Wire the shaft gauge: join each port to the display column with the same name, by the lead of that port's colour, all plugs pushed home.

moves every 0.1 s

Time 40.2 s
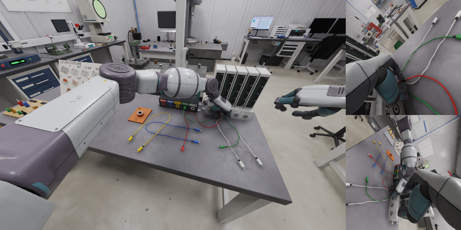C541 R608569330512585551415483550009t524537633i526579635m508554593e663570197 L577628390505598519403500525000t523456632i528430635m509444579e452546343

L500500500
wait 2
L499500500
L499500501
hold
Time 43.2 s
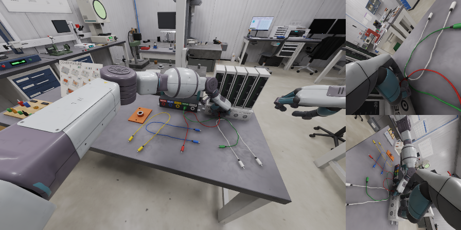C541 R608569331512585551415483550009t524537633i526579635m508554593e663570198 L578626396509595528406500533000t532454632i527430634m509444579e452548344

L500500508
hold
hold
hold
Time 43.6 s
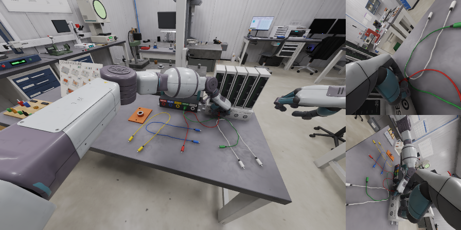C541 R608569331512585551415483550009t524537633i526579635m508554593e663570198 L578626396509595529406499533000t530455632i527430634m508444579e452548344

hold
L499500503
L499500498
L499501496496497501500
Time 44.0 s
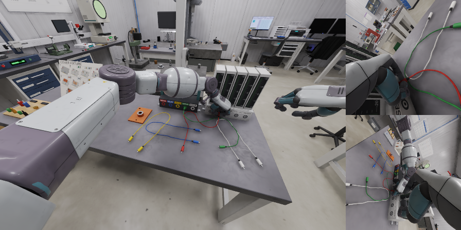C541 R608569331512585551415483550009t524537633i526579635m508554593e663570198 L577626395509595529406499533000t529455632i527429635m509444579e451547343

L499500496494495502500t499479487i504521486
L500499496493494502500t499482490i504518489m500500498e505495500
L500499496493495502500t499486492i503514491m500499497e506496500
L499500498496497501500t499490495i502511494e502498500
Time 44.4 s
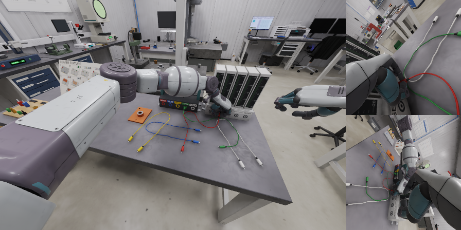C541 R608569330512585551415483550009t524537633i526579635m508554593e663570198 L577626393505598520403500526000t528455633i528429635m509443577e453546343

Lt499491495i502510494m500500499
Lm500501501
hold
L500500498
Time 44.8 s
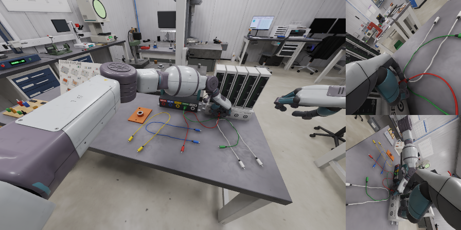C541 R608569330512585551415483550009t524537633i526579635m508554593e663570197 L577626393505598519403500525000t527456633i529429635m509444577e453546343

L498499492
L493497484
L481496469499500499500e469486501
L471499455498501498500e456483500
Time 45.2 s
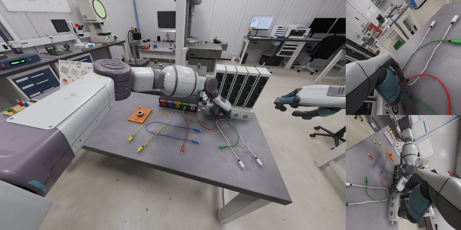C541 R608569330512585551415483550009t524537633i526579635m508554593e663570197 L573625385505598519403500525000t527456633i529429635m509444577e445542343

L467508452498501498500t501489494i501512493m500500501e455490498
L469518457497501498500t501486493i501514492e462499497
L481521474t502484491i502516490
L493520490t501487493i502513492
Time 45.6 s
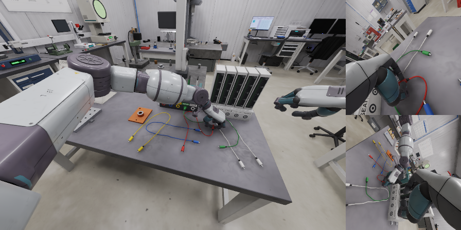C541 R608569331512585551415483550009t524537633i526579635m508554593e664570198 L562630369508598517403504526000t528455632i527429635m509444578e430540343

L500512498t500495498i501505498
Lt500501500i501500500
L500503500i501499500
Lt500501500i501499500
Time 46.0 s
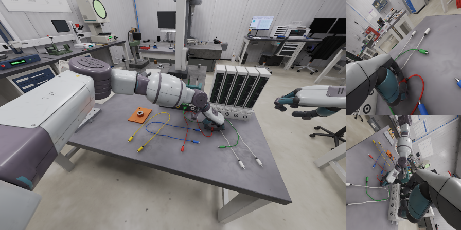C541 R608569331512585551415483550009t524537633i526579635m508554593e663570198 L561634368508598516403504526001t527457632i528428635m509444578e430542343

Lt500501500
L500500500t500503500i500497500
L500495500t499507501i499493500m500501504
L500490501t498508501i499492500m500502508
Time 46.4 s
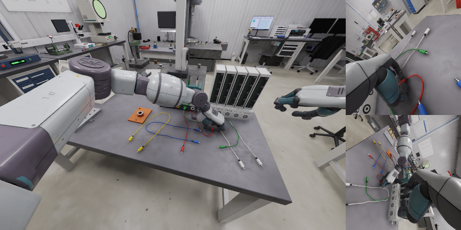C541 R608569331512585551415483550009t524537633i526579635m508554593e663570197 L561633368508598516403504526004t527459632i528426635m509444578e430542343

L500483501t498504501i498496500m500502509
L499481500t498500500m500501509
L500487500i499501500m500500507e500490500
Lt499499500
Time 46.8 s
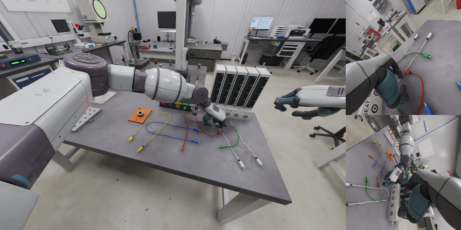C541 R608569331512585551415483550009t524537633i526579635m508554593e663570198 L561626368508598516403504526010t525463633i526420635m509446590e429538343

hold
hold
Lm500500501
L499497500
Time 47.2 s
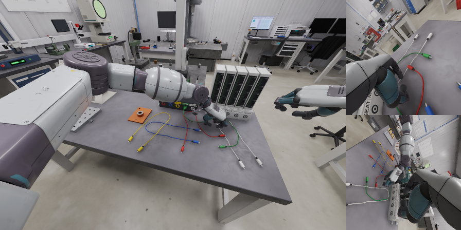C541 R608569330512585551415483550009t524537633i526579635m508554593e663570197 L561626368508598516403504526010t524463633i526421635m509446592e429537343

L500485499500497500500
L500473499500494500500
L501473496500489500500e501463497
L501480494501485500500
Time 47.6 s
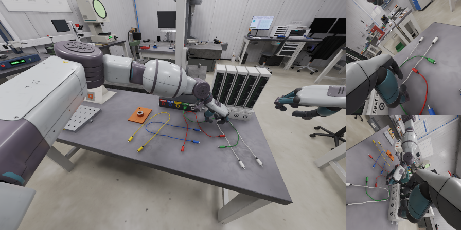C541 R608569330512585551415483550009t524537633i526579635m508554593e663570197 L561617367507598516401504517009t524463633i526421635m509446593e429528342

L502487492501485500500
L501492492500486500500
L501495492500486500500
L501496492500486500500e513472494
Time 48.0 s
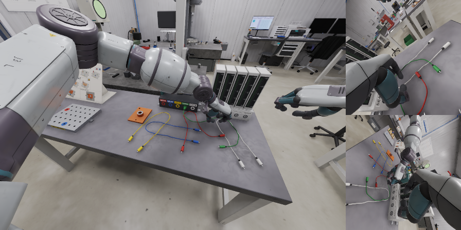C541 R608569330512585551415483550009t524537633i526579635m508554593e663570198 L561613364503598518400504497009t524463633i526421635m509446593e432511339

L502496491500486500500
L503497489501484500500
L503498486501481500500
L503497483500477500500
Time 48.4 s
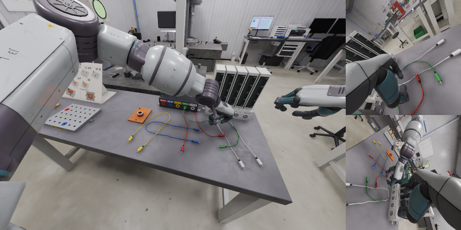C541 R608569330512585551415483550009t524537633i526579635m508554593e663570198 L562612360499598518403504475009t524463633i526421635m509446593e435509339

L503497480501473500500e514508503
L504498477501470500500e524504502
L506500476501468500500e533504502
L506502476501467501500e541504501
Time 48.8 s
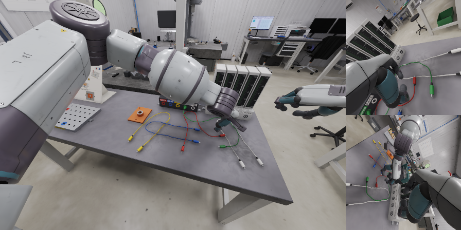C541 R607568330512585551415483550009t524537633i526579635m508554593e663570198 L563611349491598515426504433009t524463633i526421635m509446593e444511340

L505504476501466501500e547503499
L503513475500466501500e551510498
L504522478501468501500e552517497
L503531480501471502500e549525497
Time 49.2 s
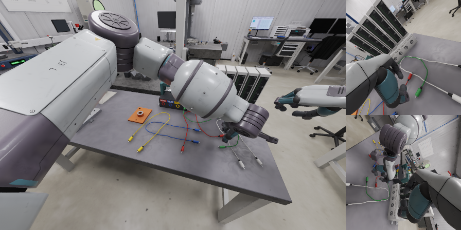C541 R608569331512585551415483550009t524537633i526579635m508554593e663570198 L565616339485598510467504406009t524463633i526421635m509446593e463516340

L502531486500481502500e534524498
L501522494500491501500e517515499
L499511498
hold
